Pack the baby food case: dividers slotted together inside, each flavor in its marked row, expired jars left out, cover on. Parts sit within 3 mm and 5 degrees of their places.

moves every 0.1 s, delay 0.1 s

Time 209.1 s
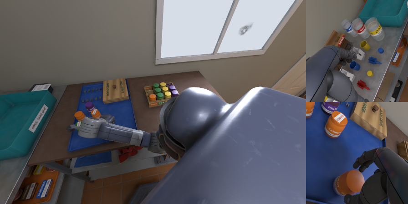C548 R428647330500600500490500599056t515511625i524582626m506582626r490540566l478539559e501631302 L362580211500600500590500456096t515512623i521394624m504394625r487393622l472396602e403574138 E444547

hold
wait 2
Rt500505500i500495500m500494500
hold
Rt500505500i500495500m500494500
Rt500504500i500494500m500494500
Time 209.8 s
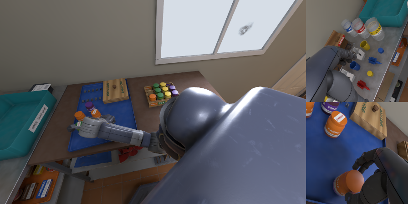C548 R428647331500600500490500599048t515515625i524578626m506578626r490540566l478539559e502631302 L362580211500600500590500456096t515512623i521394624m504394625r487393622l472396602e403574138 E444547

Rt500504500i500494500m500500499
R502500500t500499500i500494500
Rt500506499i499498499m500496499
Rt501514498i499495499m500492499r500500497l501500498
R501500500t502520496i499493498m500490498
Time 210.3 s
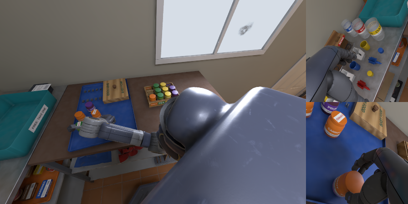C548 R428647331500600500490500599043t515516625i524574625m506575625r490540566l478539559e502631302 L362580211500600500590500456096t515512623i521394624m504394625r487393622l472396602e403574138 E444547

R501499501i499492499r500500497l501501497
R501491501i499491498m500491497r500500497
R501480501500499500500m500490498l500500498
R503467503500497500500r499500497l500500498
R506457507500494500500
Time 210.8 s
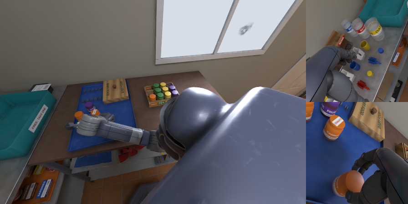C548 R428641331500600500489500599041t515518624i524573625m506574625r491540561l479540555e500630303 L362580211500600500590500456096t515512623i521394624m504394625r487393622l472396602e403574138 E444547

R512457517500489500500r500501497l500501498
R518464529500486500500
R524477537500485500500t500518497r500501498l500501498e517496515
R527488542500486500500e523500510
R529495544500488500500e524502505
